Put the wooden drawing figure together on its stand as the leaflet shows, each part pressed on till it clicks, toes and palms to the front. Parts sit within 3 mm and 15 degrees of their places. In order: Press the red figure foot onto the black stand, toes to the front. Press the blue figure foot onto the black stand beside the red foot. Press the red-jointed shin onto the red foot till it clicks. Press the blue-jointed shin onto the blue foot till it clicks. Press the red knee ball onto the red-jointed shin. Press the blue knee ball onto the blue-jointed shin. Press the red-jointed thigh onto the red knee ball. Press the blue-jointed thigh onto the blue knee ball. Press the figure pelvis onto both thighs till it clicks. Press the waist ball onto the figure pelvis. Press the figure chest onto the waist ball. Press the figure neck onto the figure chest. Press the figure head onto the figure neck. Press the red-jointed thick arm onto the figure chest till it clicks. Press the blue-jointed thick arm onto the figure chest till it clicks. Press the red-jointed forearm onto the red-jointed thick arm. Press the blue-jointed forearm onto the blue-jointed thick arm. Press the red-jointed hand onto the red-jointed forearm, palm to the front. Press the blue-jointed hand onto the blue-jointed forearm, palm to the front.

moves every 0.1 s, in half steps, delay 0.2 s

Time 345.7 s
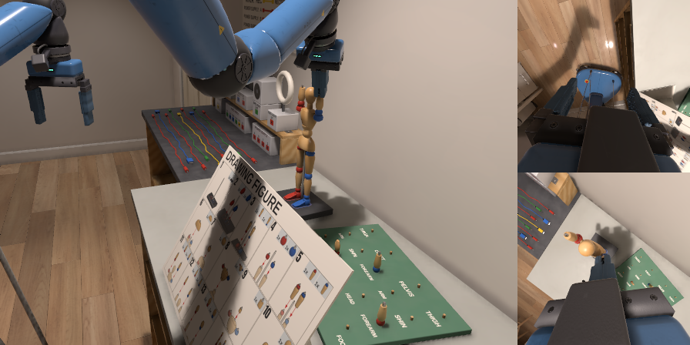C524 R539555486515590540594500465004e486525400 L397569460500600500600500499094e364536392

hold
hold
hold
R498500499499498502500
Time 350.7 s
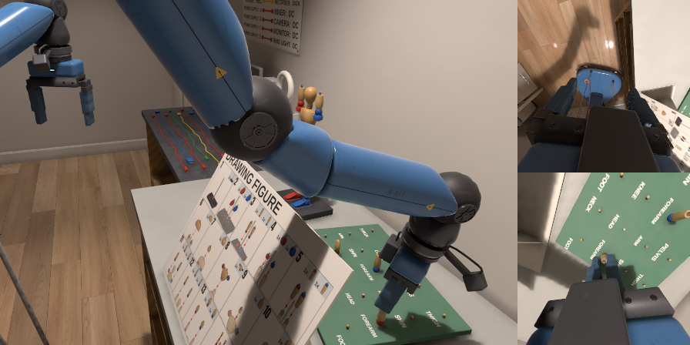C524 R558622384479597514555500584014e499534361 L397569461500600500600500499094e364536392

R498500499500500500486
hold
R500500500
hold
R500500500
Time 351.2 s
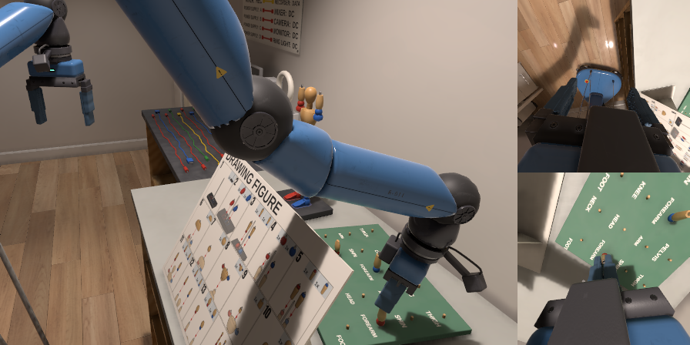C524 R558622384479597514555500584005e499534361 L397569461500600500600500499094e364536392

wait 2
R500484500
R499466502
R498444510500504500500
R496426522500508500500
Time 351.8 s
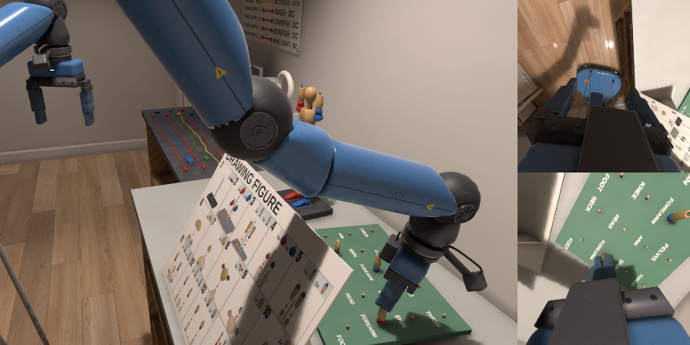C524 R558620384479597514555500584005e497535361 L397569461500600500600500499094e364536392

R491420544502514501500
R488424564501520503500
R487428577499522502500
R487432581500524500500
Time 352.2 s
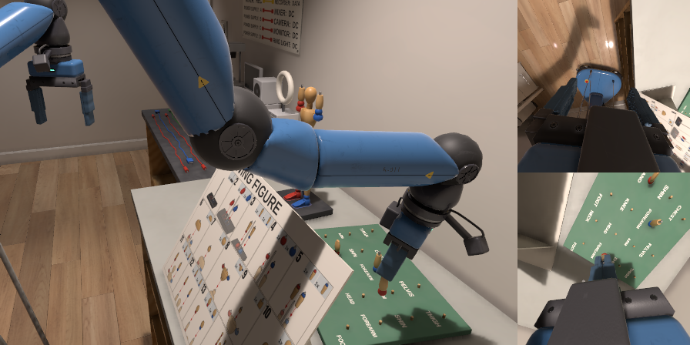C524 R557604391480597516562499579005e491538362 L397569460500600500600500499094e364536392

R486434583502526501500
R485434580501526503500
R485434580502526501500
R485434580500526500500
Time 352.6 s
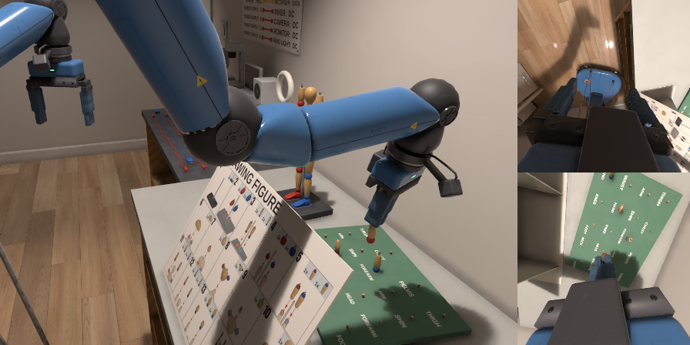C524 R554589409484597519575500566005e490537368 L397569461500600500600500499094e364536392

R485434580500526500500
R487434581502526501500
R487434581502526501500
R487434581500526500500
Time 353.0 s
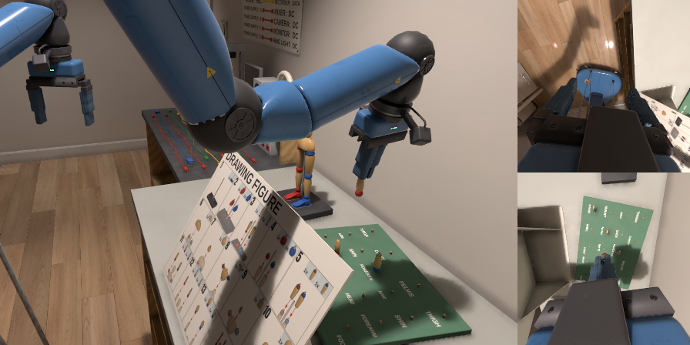C524 R550575427488597522587500549005e491535375 L397569460500600500600500499094e364536392

R486434578500526500500
R486434578502526501500
R485432580502526501500
R485432580500526500500
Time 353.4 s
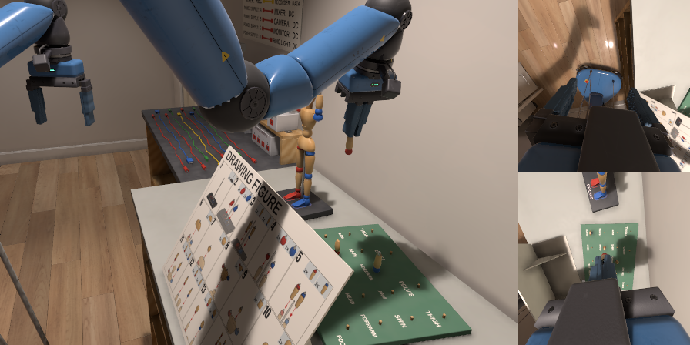C524 R548560445493597524595499531005e493530385 L397569461500600500600500499094e364536392

R486434578500526500500
R486436578500524500500
R485440582502524501500
R481448587502522501500
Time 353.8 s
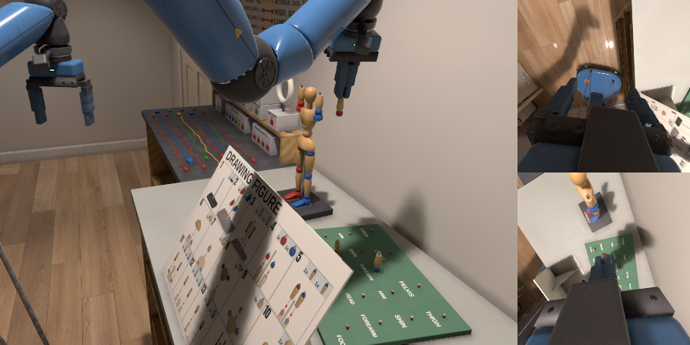C524 R544545462498597525599499511005e496522398 L397569461500600500600500499094e364536392

R473464590500518500500
R468482593500514500500
R465500594503508499500
R465510589501506498500
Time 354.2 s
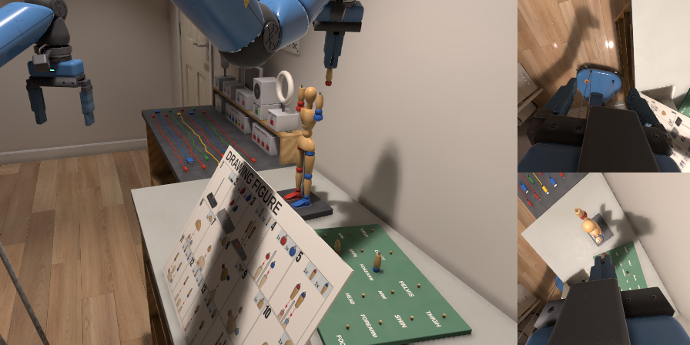C524 R539536482501597525600500496005e495511411 L397569461500600500600500499094e364536392

R469514572
R477512553
R484510535502500501500
R489506522
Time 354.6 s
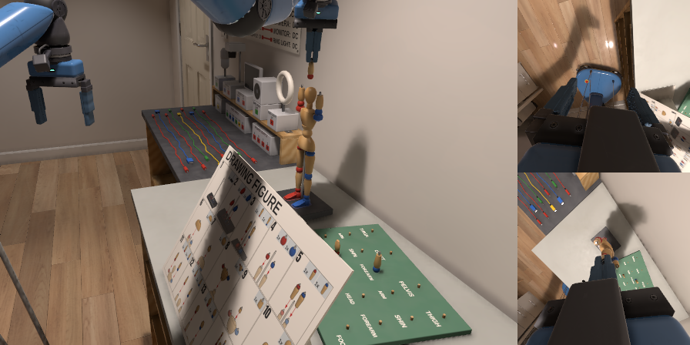C524 R532538500503597525600499492005e492502420 L397569461500600500600500499094e364536392

R494504510
R498502506
R499500504
hold
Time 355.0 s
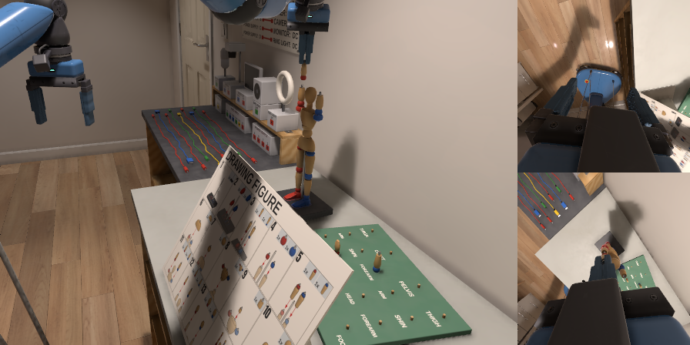C524 R530539505502597526600500492005e491500421 L397569461500600500600500499094e364536392

hold
hold
hold
R501502498
R500508500
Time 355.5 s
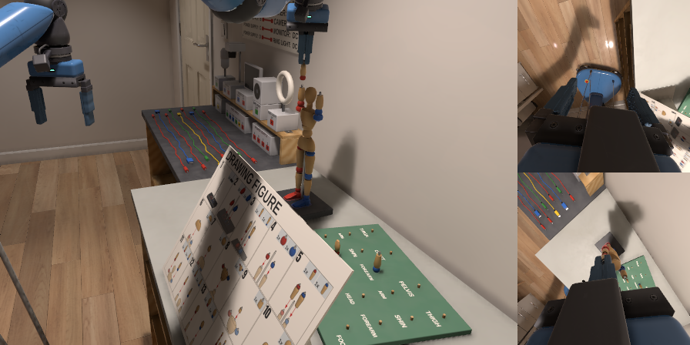C524 R530539505502597526600500492005e491500422 L397569461500600500600500499094e364536392

R500510500
R500510500
R500508500
R499508497
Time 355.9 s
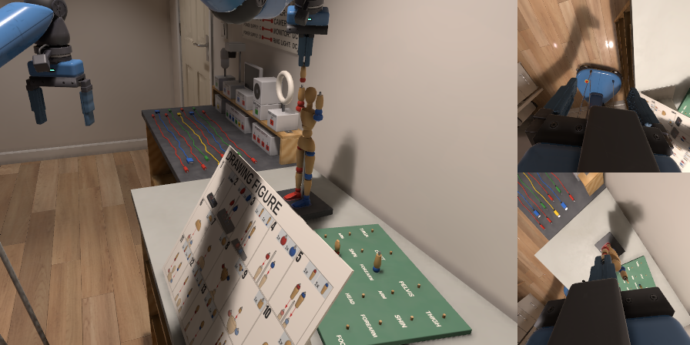C524 R530541505502597526600500492005e491500421 L397569461500600500600500499094e364536392

R499510497
R500510500
R500508500
R500506500
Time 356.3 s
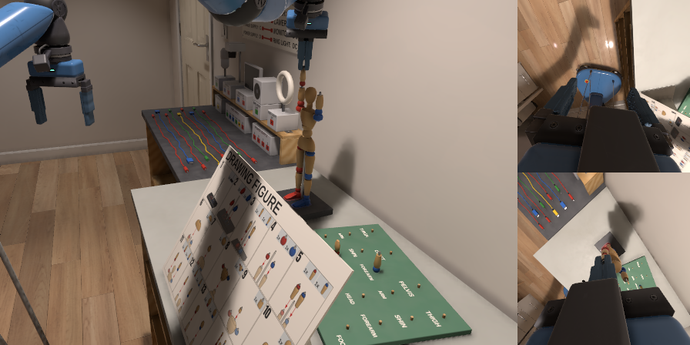C524 R530544505502597526600500492005e491501421 L397569461500600500600500499094e364536392

R500508500
R501510498
R501514498
R501518498
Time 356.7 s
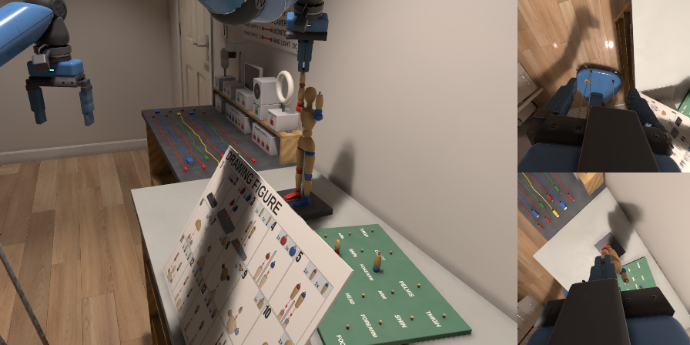C524 R530544505502596526600500492005e491501421 L397569460500600500600500499094e364536392

R501518498
hold
hold
R501510498
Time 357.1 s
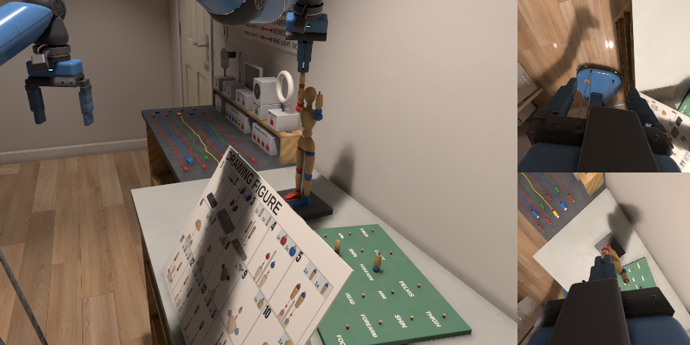C524 R530544505503596527600499492005e491502421 L397569460500600500600500499094e364536392

R501502498497500501510
R501500498
hold
hold
R499494497
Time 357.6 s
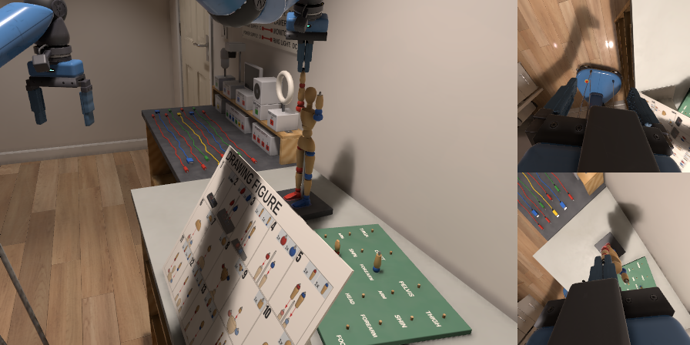C524 R530545505502597526600500492015e491502421 L397569461500600500600500499094e364536392

R499480497
R499472491
R501490466500502500500
R500518435500504500500
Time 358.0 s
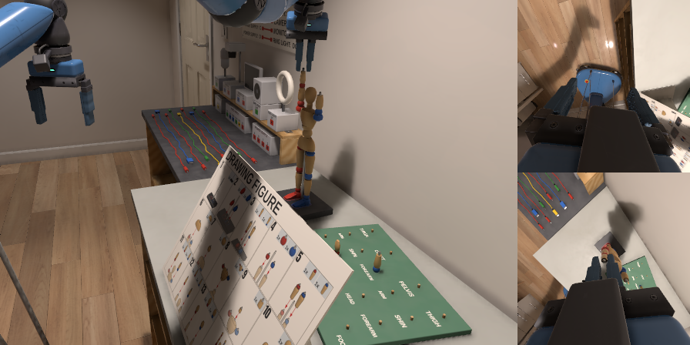C524 R530542505502597526600500492015e491502421 L397569461500600500600500499094e364536392

R501538416500506500500
R499546409
R501552406499504502500
R504556409499506502500
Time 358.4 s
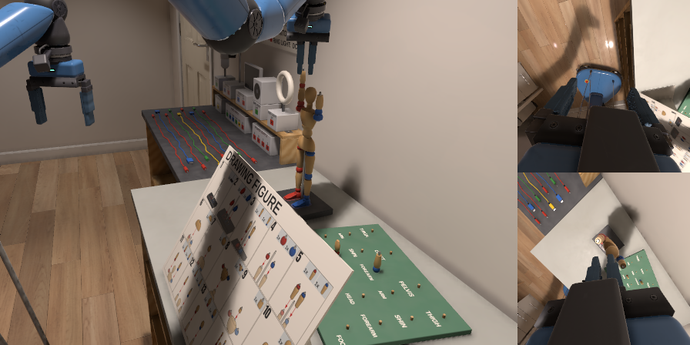C524 R530547490503597526599500489015e488518408 L397569461500600500600500499094e364536392

R511560414500506500500
R515562418498506499500
R525566422498506499500
R533568427500506500500
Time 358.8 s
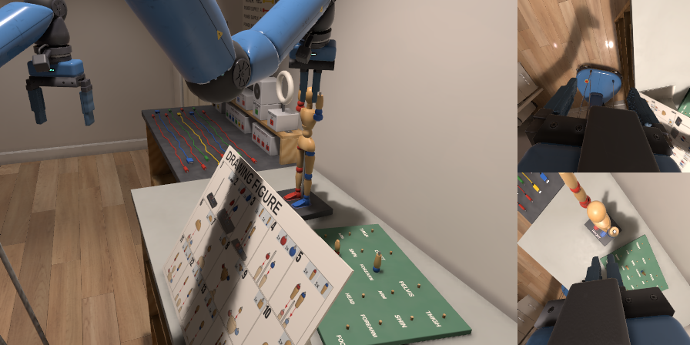C524 R531559470504596526599500485015e484531393 L397569460500600500600500499094e364536392

R539570434500506500500
R544572438500506500500
R548572439500506500500
R550572440500506500500
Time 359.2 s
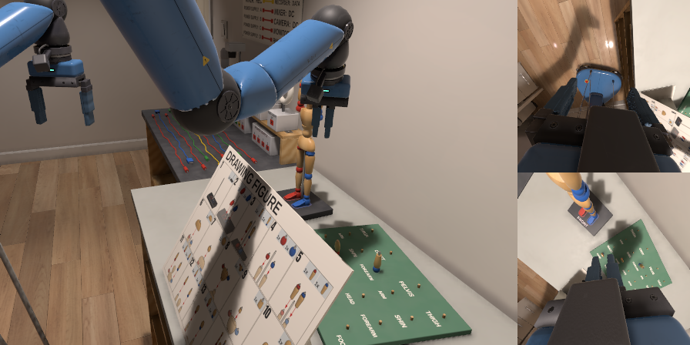C524 R539575455505597526598500480015e483536382 L397569461500600500600500499094e364536392

R547572441498506499500
R547572441498506499500
R549572442501508498500
R547572441501508498500
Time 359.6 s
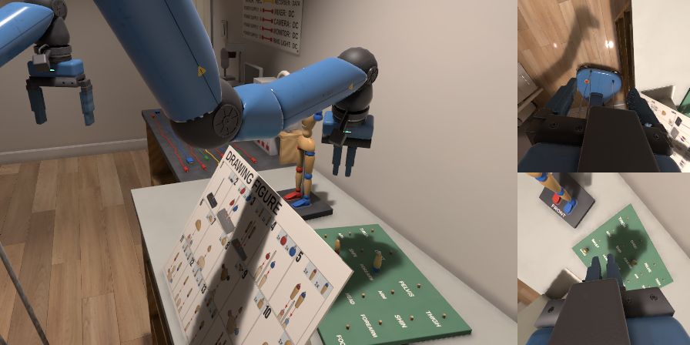C524 R550591442506597525597500476015e485537376 L397569461500600500600500499094e364536392

R547568441500506500500
R545564447500506500500
R535552456
R524540467498504499500
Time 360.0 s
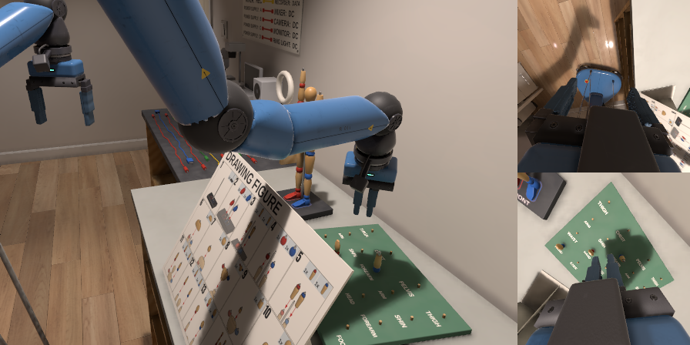C524 R561607429507597525596501471015e490536373 L397569461500600500600500499094e364536392

R517524479
R510516485501502498500
R507508492
R504504495
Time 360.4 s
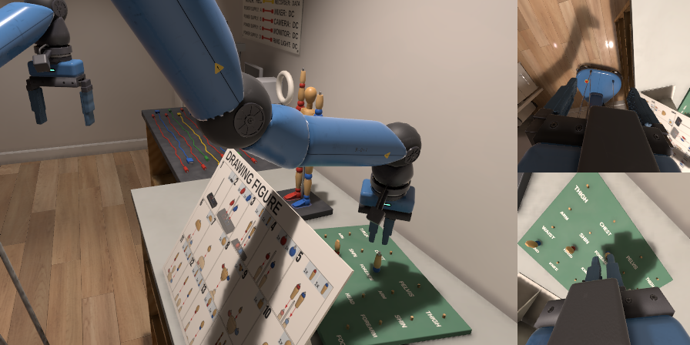C524 R566615422508597524595500468015e493535373 L397569461500600500600500499094e364536392

hold
R501500498
hold
hold
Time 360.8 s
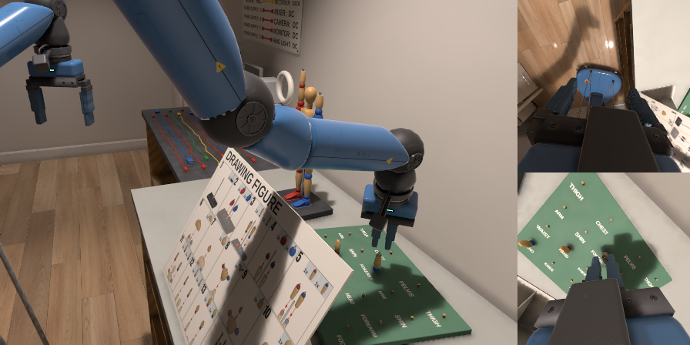C524 R567616421509596525595500468015e494534372 L397569461500600500600500499094e364536392

hold
R498512499
R498524499
R499526502499500502500
R500522500
R500516500
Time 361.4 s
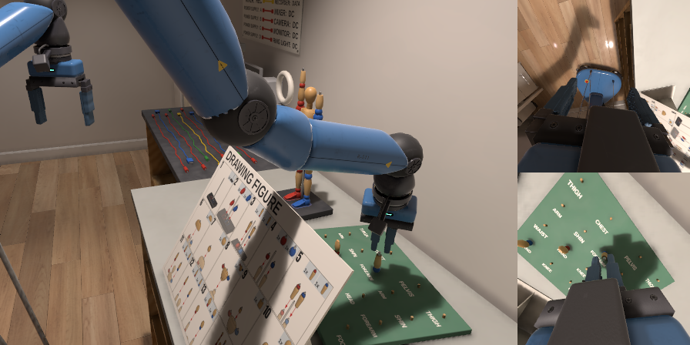C524 R566620421508597525595500468015e496533374 L397569461500600500600500499094e364536392

R500510500
hold
hold
R500498500500500500485
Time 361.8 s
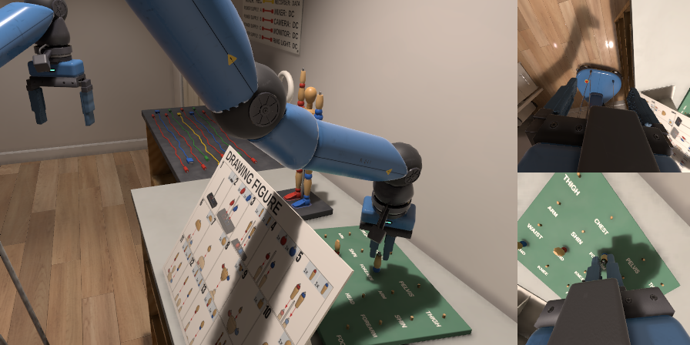C524 R567623421508597524595501468015e498532374 L397569461500600500600500499094e364536392

hold
R500500500
hold
hold
hold
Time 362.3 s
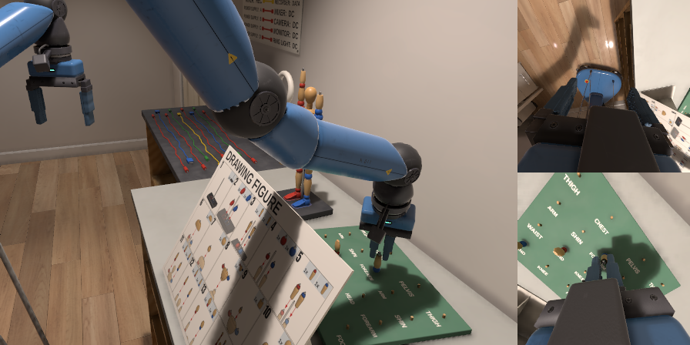C524 R567623421508597525595501468006e498532374 L397569461500600500600500499094e364536392

hold
hold
R498484499
R498464499
R499438502
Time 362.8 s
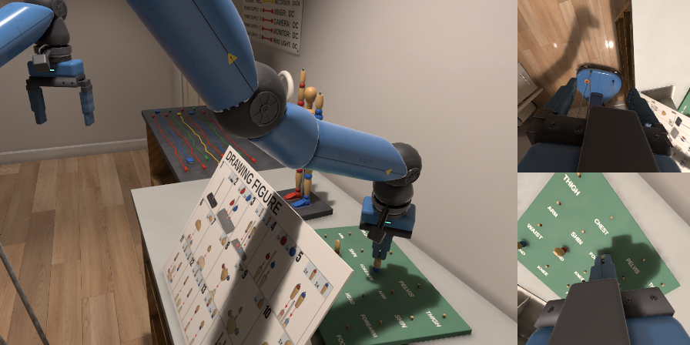C524 R566621421508597525595501468005e497532374 L397569461500600500600500499094e364536392

R499418504
R494404509
R494396515500502500500
R491394522500504500500
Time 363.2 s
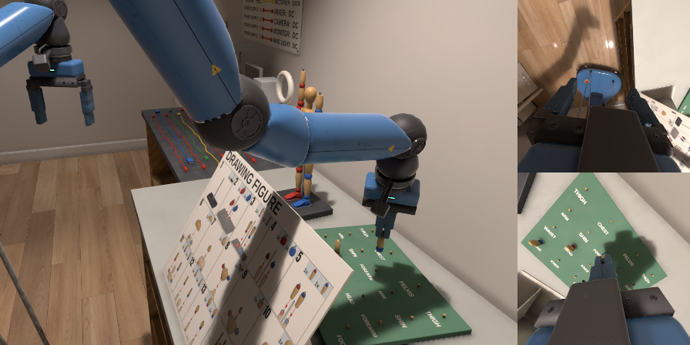C524 R566605422508597524595500468005e491536372 L397569461500600500600500499094e364536392

R487398532500504500500
R482406545500504500500
R477416558499506502500
R469428572499508502500
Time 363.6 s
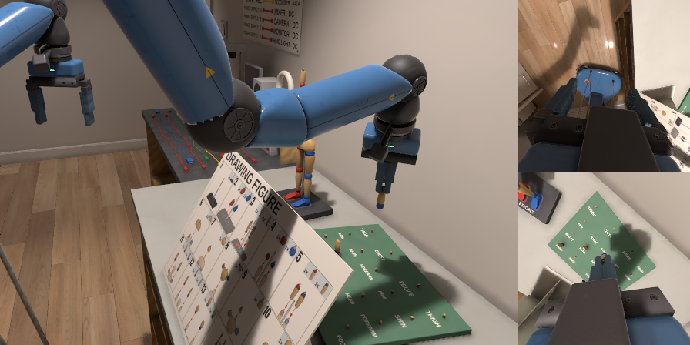C524 R563582429510597524594500465005e490536374 L397569460500600500600500499094e364536392

R466436581500510500500
R465442583500512500500
R465442583502510501500
R465442583502510501500
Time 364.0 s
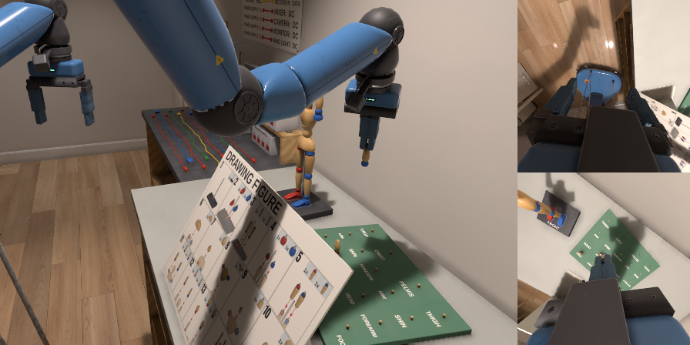C524 R556568446511597523591500458005e490532383 L397569461500600500600500499094e364536392

R465442583500510500500
R465444583500510500500
R465442583502510501500
R464444580500510500500
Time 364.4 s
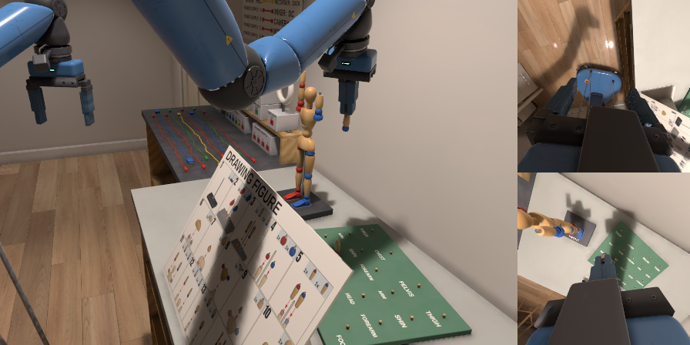C524 R548555464513597522587500451005e491526395 L397569461500600500600500499094e364536392

R468446575500510500500
R474456561502508501500
R480466546502506501500
R486478531500504500500
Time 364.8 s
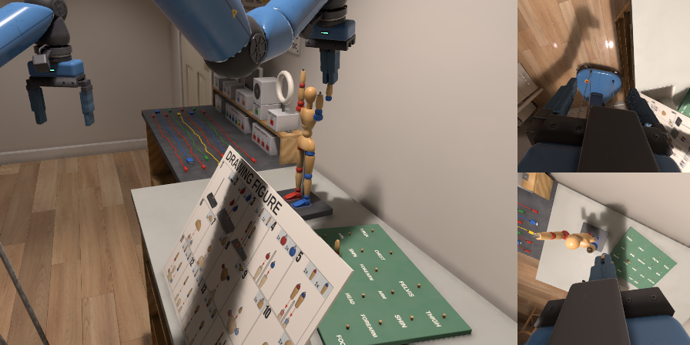C524 R541544481514597521583500444005e491517407 L397569461500600500600500499094e364536392

R493484519
R496490509
R498494506
hold
